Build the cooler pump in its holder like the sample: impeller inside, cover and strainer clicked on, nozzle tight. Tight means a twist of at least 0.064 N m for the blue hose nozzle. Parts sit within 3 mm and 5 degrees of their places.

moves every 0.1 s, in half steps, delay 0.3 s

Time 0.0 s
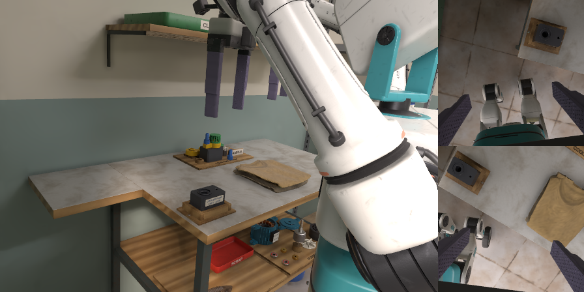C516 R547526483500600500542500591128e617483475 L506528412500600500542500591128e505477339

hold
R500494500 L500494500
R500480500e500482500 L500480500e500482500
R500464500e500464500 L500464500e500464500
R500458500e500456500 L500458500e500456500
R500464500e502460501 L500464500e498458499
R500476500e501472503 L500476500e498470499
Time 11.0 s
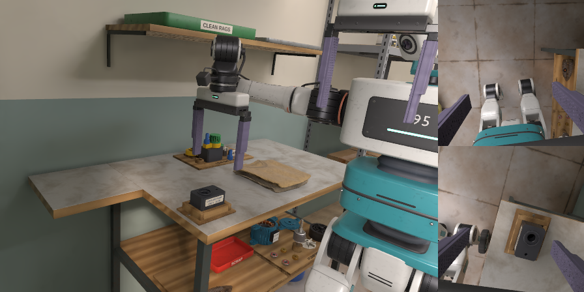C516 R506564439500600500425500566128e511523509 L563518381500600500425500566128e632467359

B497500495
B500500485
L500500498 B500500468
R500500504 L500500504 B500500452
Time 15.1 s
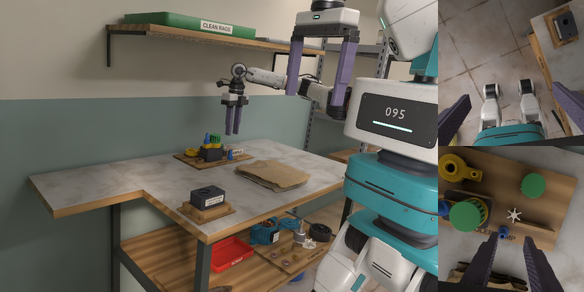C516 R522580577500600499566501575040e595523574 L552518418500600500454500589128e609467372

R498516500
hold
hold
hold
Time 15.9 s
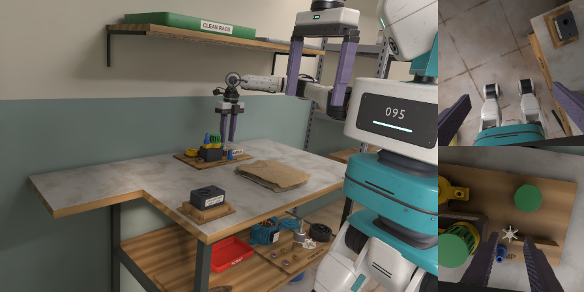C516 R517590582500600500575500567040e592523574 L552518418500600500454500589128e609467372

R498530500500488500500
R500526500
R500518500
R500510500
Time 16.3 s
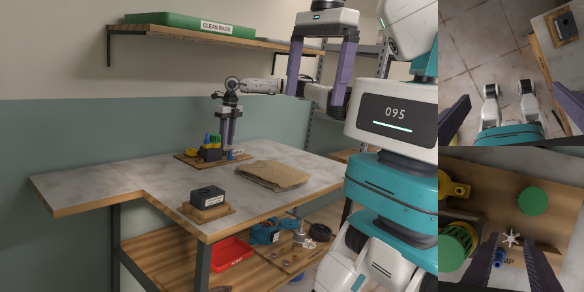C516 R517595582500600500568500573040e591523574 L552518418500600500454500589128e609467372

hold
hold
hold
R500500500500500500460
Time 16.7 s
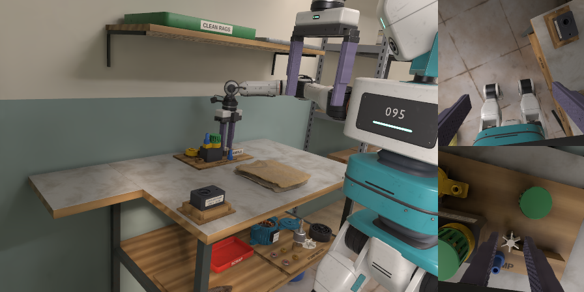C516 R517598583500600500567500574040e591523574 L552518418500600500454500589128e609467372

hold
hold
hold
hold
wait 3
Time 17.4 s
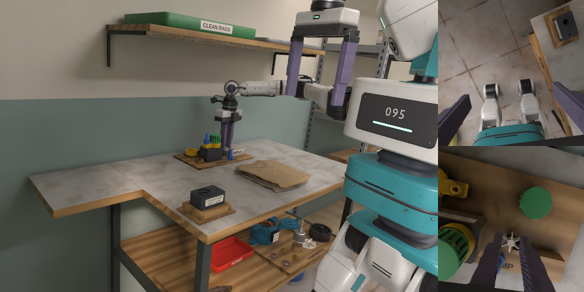C516 R517598583500600500567500574027e591523574 L552518418500600500454500589128e609467372

R500484500e504508501
R500466500
R500448502
R502436500500498500500
R512426487500494500500
R524426468500492500500
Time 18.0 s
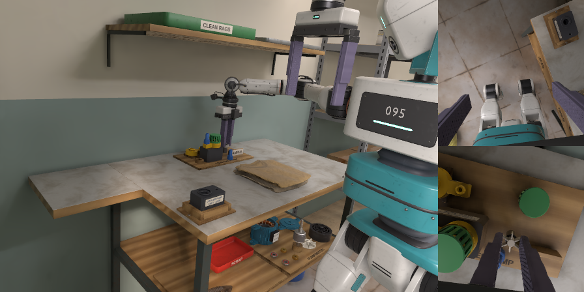C516 R517594582500600500567500574027e591524574 L552518418500600500454500589128e609467372

R526442439500492500500e521498502
R522464413500492498500e515496501
R509482400500490498500e498484498
R494492397498490498500e477488497
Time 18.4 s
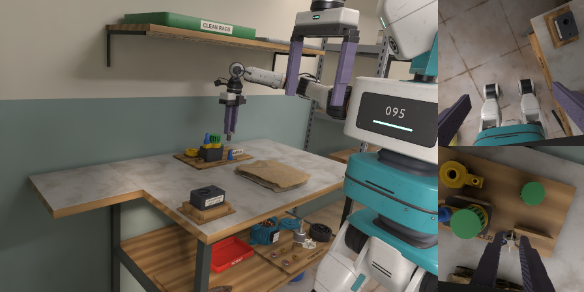C516 R519579579499600500564500576027e594522574 L552518418500600500454500589128e609467372

R483500395498492498500e456504495
R479502394498492498500
R479502396498490500500
R479500396498490500500
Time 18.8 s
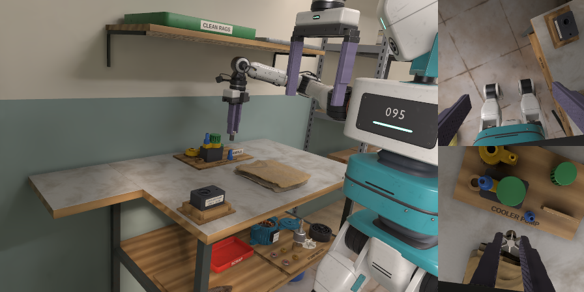C516 R520574556499600501559500581027e594520574 L552518418500600500454500589128e609468372

R479496396498490500500
R480496398498492500500
R480494398500492500500
R480492398500490500500
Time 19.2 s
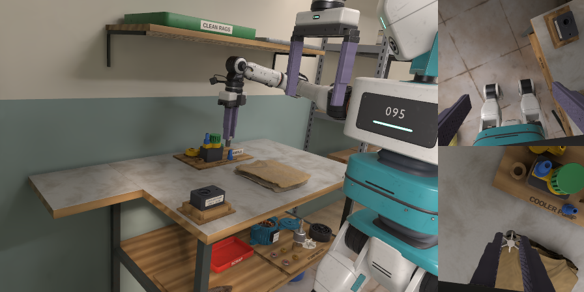C516 R516574536500600500554500584027e581522572 L552518418500600500454500589128e609467372

R478490398498490500500
R478490398498492500500
R480490398500492500500
R479490396500490500500e424504433 Le500502500
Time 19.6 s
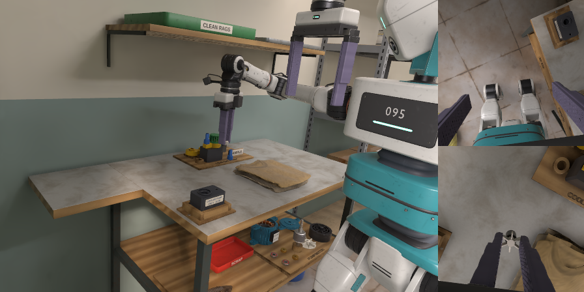C516 R511572511500600501547500588027e563524565 L552518418500600500454500589128e609467372

R480490398498490500500
R478490398498492500500
R480492398498492500500e444492420 Le498500500
R480494400498490502500e455476424
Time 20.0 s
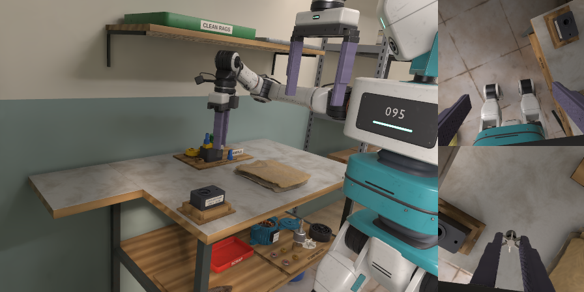C516 R506570489500600501541499591027e545527551 L552518418500600500454500589128e609467372

R481494406498492502500e464470430
R484494416498494500500e471470435
R485496430498494500500e477482440
R488502443e483488450
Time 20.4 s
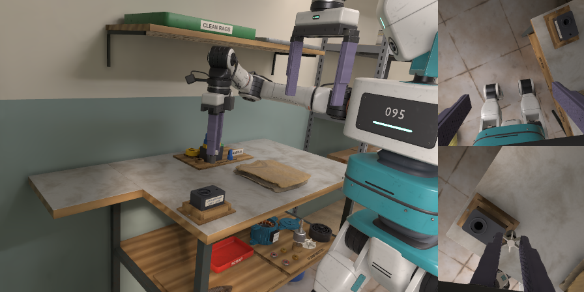C516 R502569469500600500535500594027e533524534 L552518418500600500454500589128e609468372

R492512463500498502500e492500471
R496516480
R499512494
hold
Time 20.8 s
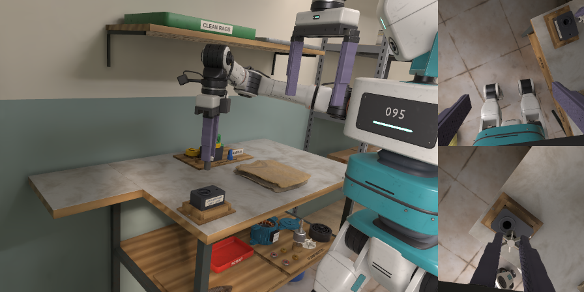C516 R499569452500600500531500595027e527520520 L552518418500600500454500589128e609467372

hold
hold
R500514500
R500530502
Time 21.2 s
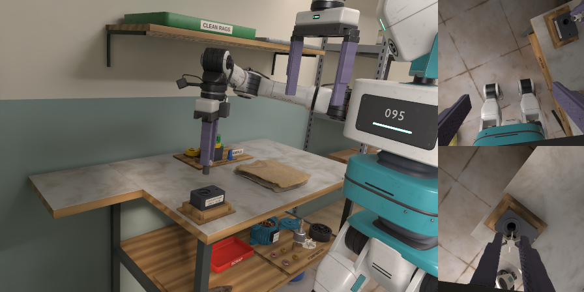C516 R499571451500600500531500595027e526521518 L552518418500600500454500589128e609468372

R500542502
R500544502
R500540502
R502530500
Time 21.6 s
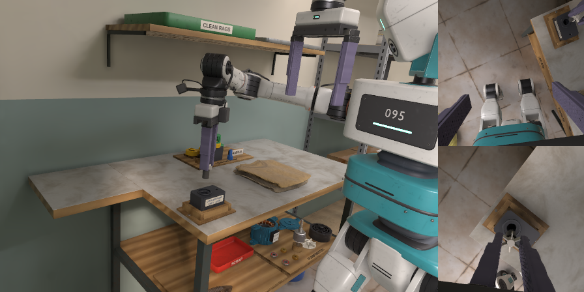C516 R499575451500600500531500595027e526522519 L552518418500600500454500589128e609468372

R502522500
R500518500
R498516500
R500514500
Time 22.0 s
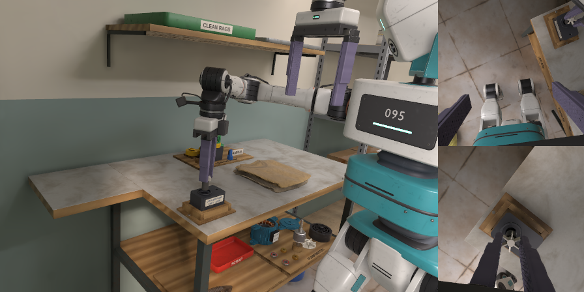C516 R499583451500600500531500595027e527526520 L552518418500600500454500589128e609468372

R500514500
R500516500
R500518500
R500516500
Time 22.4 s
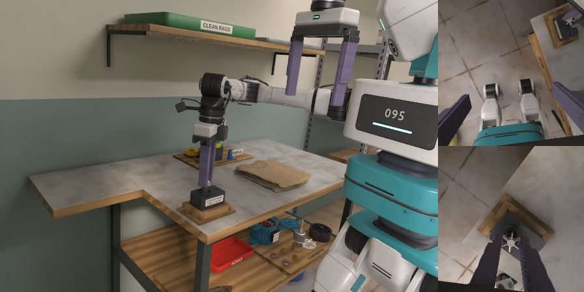C516 R499586451500600500531500595027e527527520 L552518418500600500454500589128e609468372

R500514500
R500512500
hold
hold
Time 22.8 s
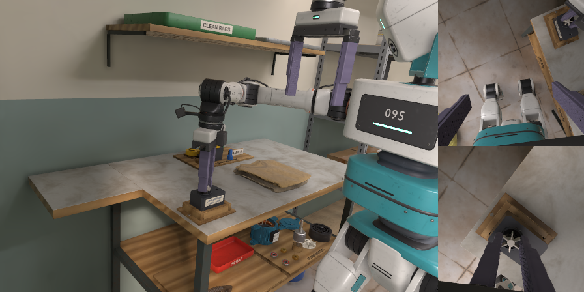C516 R499590451500600500531500595027e527528520 L552518418500600500454500589128e609468372

hold
R500498500498500500510
hold
hold
hold
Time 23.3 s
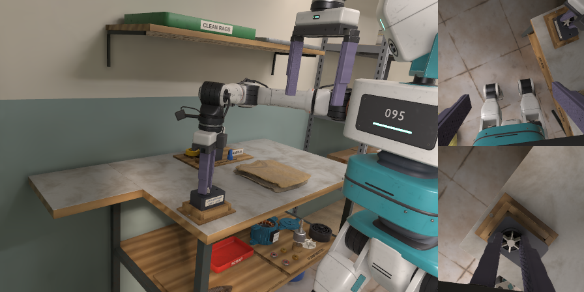C516 R499591451500600500531500595027e527529521 L552518418500600500454500589128e609468372

R500492500
R500474502
R496466517
R486472546502504500500
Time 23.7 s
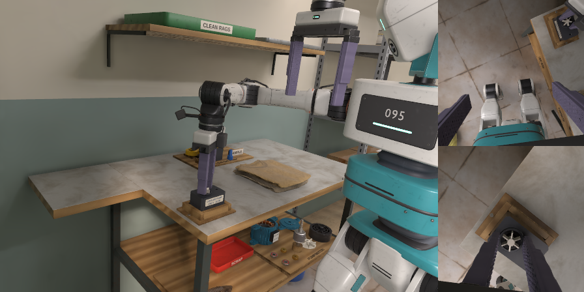C516 R499591451499600499531501595037e527529521 L552518418500600500454500589128e609468372

R477482573500510498511
R473486592500512498500
R472490598500512500520
R471490601500512500500
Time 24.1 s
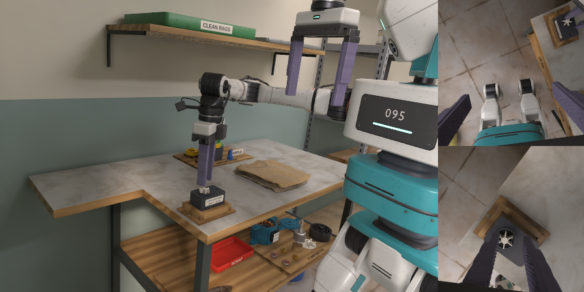C516 R497585456499600500532500595037e528527524 L552518417500600500454500589128e609468372

R471492601502514500524e532492552
R471494601502514500500e533492548
R471494601502512500510e532494542
R471494603502512500500
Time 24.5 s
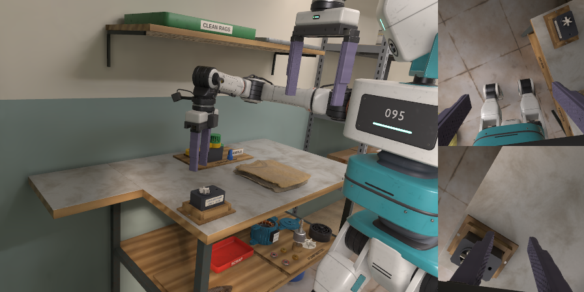C516 R491583477500600499541501591057e535527538 L552518418500600500454500589128e609468372

R471494603500514502509
R471494601500514502500
R469494601502512500510
R469494601502512500500
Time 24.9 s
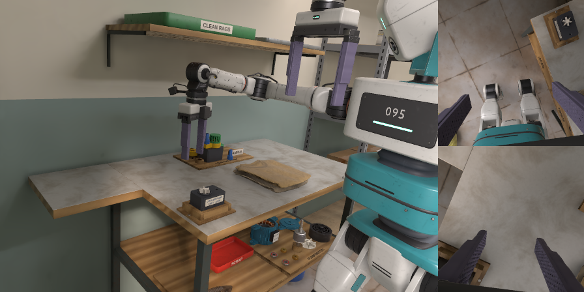C516 R485581499500600500550500587076e542525547 L552518418500600500454500589128e609467372

R471494601500514500509
R473492602500514502500
R476492604502514502510
R479494603502512500500
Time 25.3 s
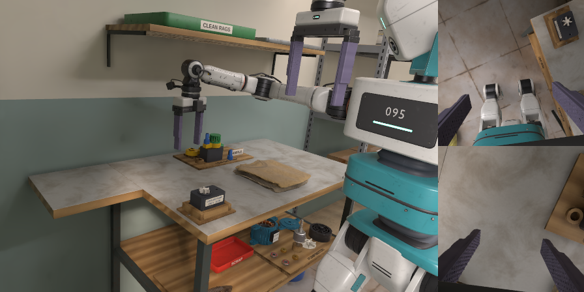C516 R479580521500600499558500582095e546525552 L552518418500600500454500589128e609467372

R491500600502512500500
R509508598502514502500
R524516593502514502500
R534522581500512502500
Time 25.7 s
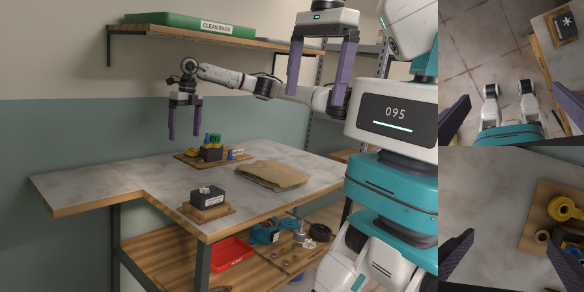C516 R474578544501600499566500575114e547525552 L552518418500600500454500589128e609467372

R536528564500508502500
R532532550502506500500
R523532532502504500500
R512530516
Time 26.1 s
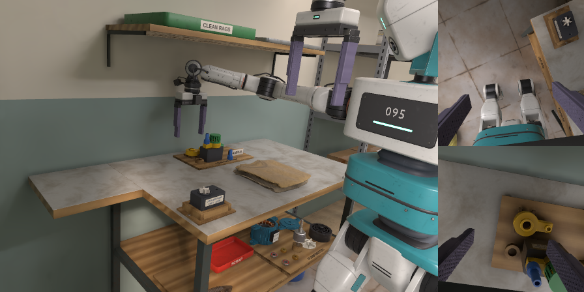C516 R478582564500600499573501568114e552525557 L552518418500600500454500589128e609467372

R503522505
hold
R500502500
hold
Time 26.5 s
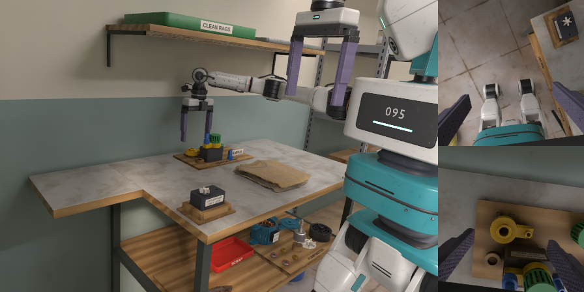C516 R484588572500600500575500566114e558526562 L552518418500600500454500589128e609467372

hold
R500516500495500503500
R500532502491500506500
R500542502493498504500
R498542500497498503500
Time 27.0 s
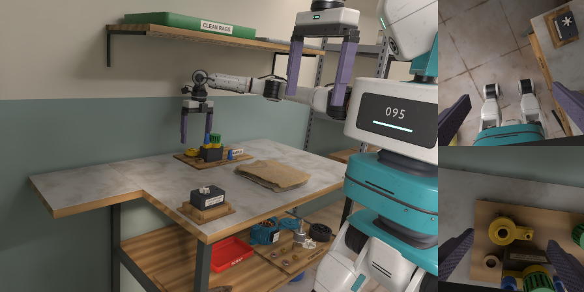C516 R484590572500600500575500566114e558526562 L552518418500600500454500589128e609467372

R498536498498500502500
R500524500
R500512500
R500504500
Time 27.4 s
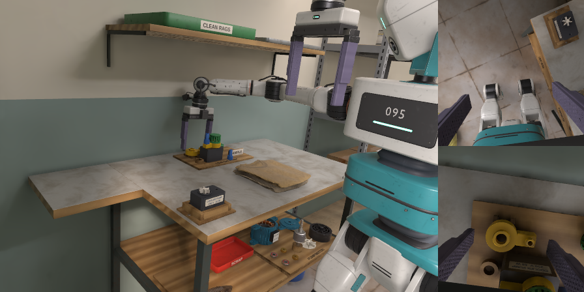C516 R483598572497600495574506567114e560527563 L552518418500600500454500589128e609467372

hold
R500500500500500500460
R500500500500500500460
R500500500500500500460
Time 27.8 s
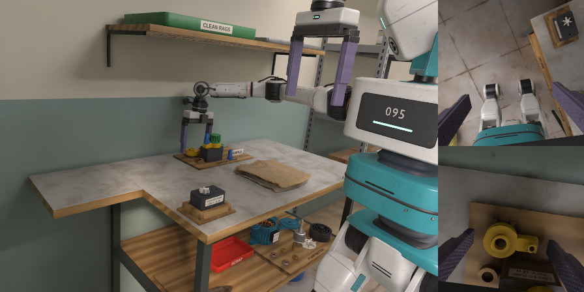C516 R483601572496600495574506566114e560527563 L552518418500600500454500589128e609467372

hold
R500500500500500500460
R500500500500500500460
R500500500500500500490
R500500500500500500490
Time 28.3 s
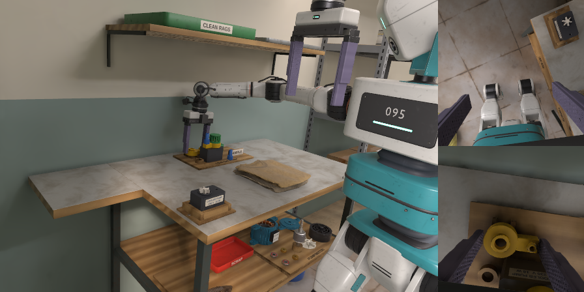C516 R483601572496600495574506566083e560527563 L552518418500600500454500589128e609467372

R500500500500500500490
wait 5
R500484500
R500464498
R492446493
R484436485
R471438459
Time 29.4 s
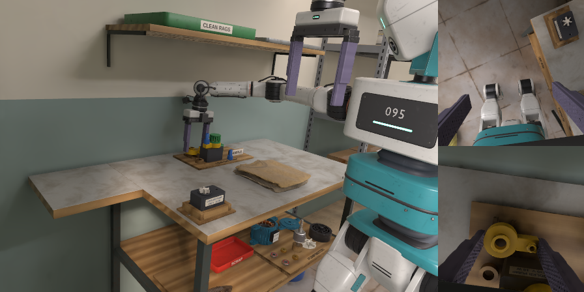C516 R483600572496600495574506566082e560527563 L552518418500600500454500589128e609467372

R461444433502500498500
R471456412
R488468400
R506478396e495492497 Le502500500
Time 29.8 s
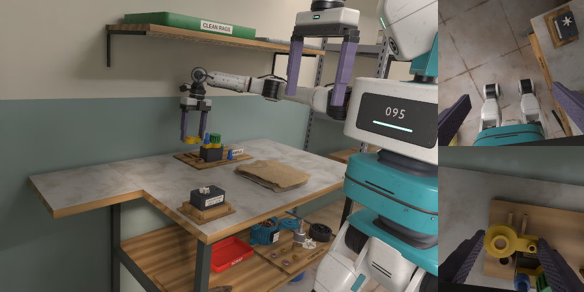C516 R480587567496600495574507566082e557526561 L552518418500600500454500589128e609467372

R516482394500500498500
R524486392
R528488394500498498500
R530486395500498498500
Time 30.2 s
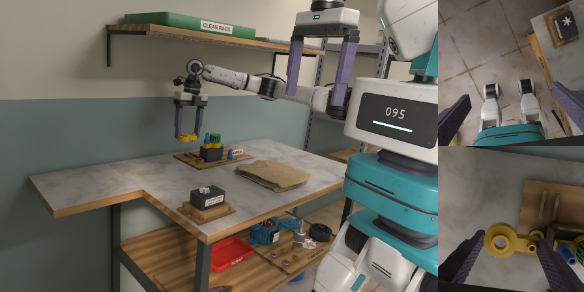C516 R477579544497600496575505566082e552525557 L552518418500600500454500589128e609467372

R530484395500500498500
R530486395
R531484397500500498500
R533478397e468488466
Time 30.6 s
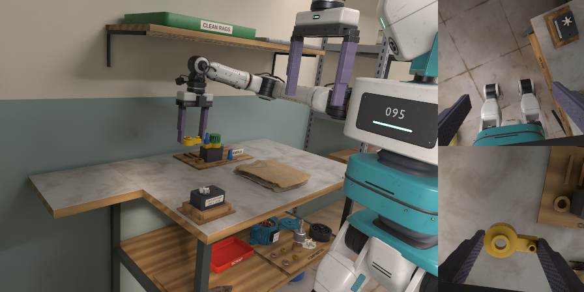C516 R483576521497600497574504567082e550525556 L552518418500600500454500589128e609467372

R531472397502500498500e462484457
R529470399e461488453
R529474399e459486445
R529484397500498498500
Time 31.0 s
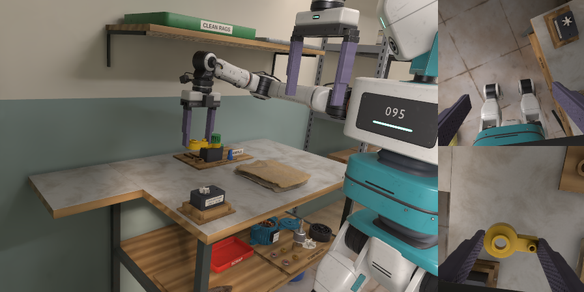C516 R489572498498600498575503567082e544524550 L552518418500600500454500589128e609467372

R529498397
R528508402500500498500
R525512410
R521514426500500498500
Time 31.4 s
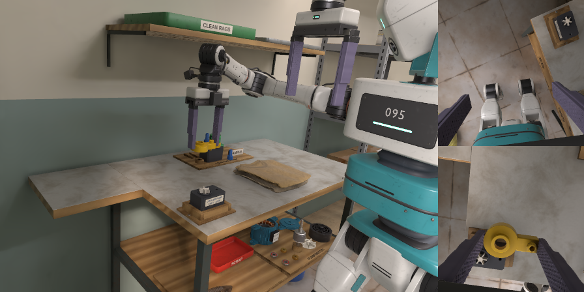C516 R496567475499600499574501567082e535521538 L552518418500600500454500589128e609468372

R516520441
R509524465
R505524485
R501516494
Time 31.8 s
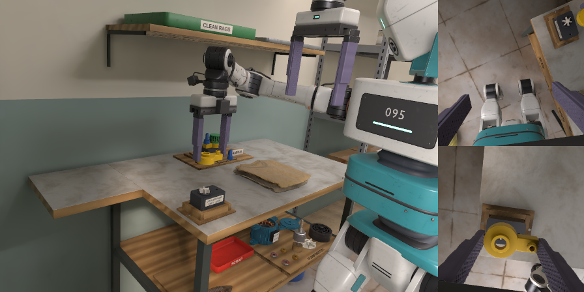C516 R501570457501600500574499567082e529521525 L552518418500600500454500589128e609468372

hold
R500500500
hold
R500502502
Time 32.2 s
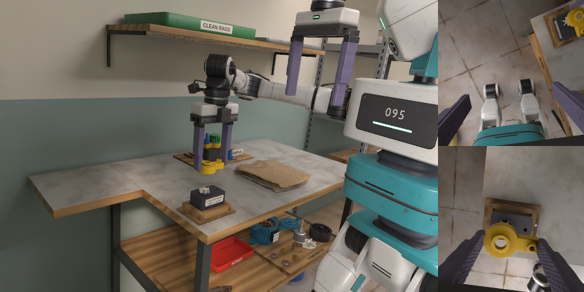C516 R501574454501600500574500567082e528523522 L552518418500600500454500589128e609468372

R500516500
R500532500
R500544500
R502548500502502502500
R502542500
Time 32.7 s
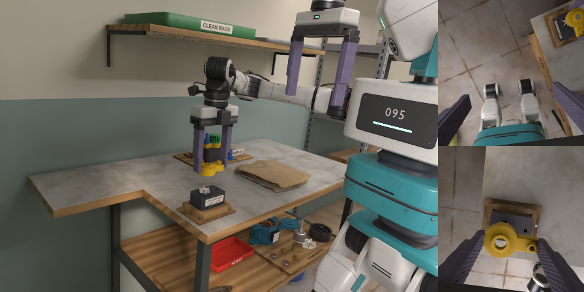C516 R502577454501600500574500567082e528523523 L552518418500600500454500589128e609468372

R500532500
R498520500498500500500
R500514500
R500512500
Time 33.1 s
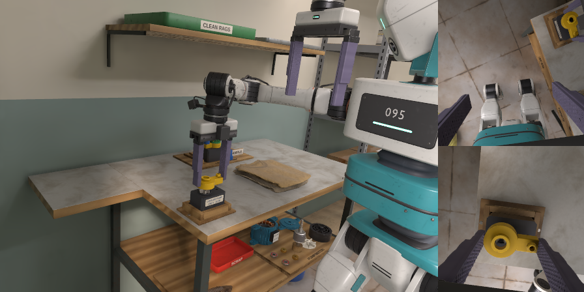C516 R502585454500600501575499566082e528527523 L552518418500600500454500589128e609468372

R500510500
R500508500
R500506500
hold
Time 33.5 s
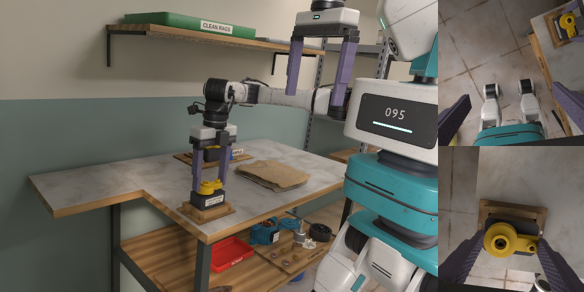C516 R502589454500600500575500566082e528529524 L552518418500600500454500589128e609468372

hold
R500508500
R500514500
R500518500
R500524500
